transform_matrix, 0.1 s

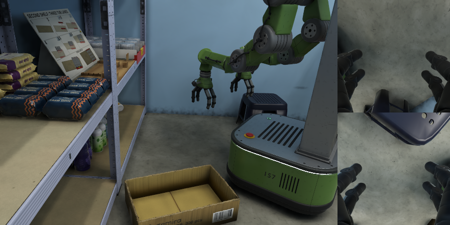R 396 -347 281, 0 1 -100, -97 25 1, 100, tips 18 -58 147, 18 57 147, -18 58 147, -18 -58 147. L 481 -26 281, 0 0 -100, 97 -26 0, 100, tips 18 58 147, 18 -58 146, -18 -58 147, -18 58 147. Base. Camera -225 1226 817, 55 -74 -39, -79 -61 3
right matrix: -0.252 -0.968 -0.005 0.396 -0.968 0.252 0.007 -0.347 -0.006 0.006 -1.000 0.281; gripper: 0.100; thumb: 0.018 -0.058 0.147; index: 0.018 0.057 0.147; middle: -0.018 0.058 0.147; ring: -0.018 -0.058 0.147
left matrix: 0.256 0.967 0.002 0.481 0.967 -0.256 0.001 -0.026 0.002 0.002 -1.000 0.281; gripper: 0.100; thumb: 0.018 0.058 0.147; index: 0.018 -0.058 0.146; middle: -0.018 -0.058 0.147; ring: -0.018 0.058 0.147
base: 0.000 0.000 0.000

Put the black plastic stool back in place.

right matrix: -0.252 -0.968 -0.004 0.396 -0.968 0.252 0.006 -0.347 -0.004 0.006 -1.000 0.281; index: 0.018 0.058 0.147
left matrix: 0.255 0.967 0.003 0.481 0.967 -0.255 0.000 -0.026 0.001 0.003 -1.000 0.281
base: 0.017 -0.016 -0.123
